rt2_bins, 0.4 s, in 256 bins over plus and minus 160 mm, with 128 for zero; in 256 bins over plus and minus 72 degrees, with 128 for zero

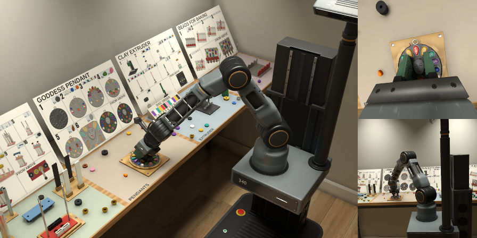R 373 -413 818, 0 -58 -82, -100 0 0, 28. Base. Camera 1348 519 1879, -66 -50 -56, -60 80 0

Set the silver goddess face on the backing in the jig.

0 128 128 134 128 128 128 178 128 128 128
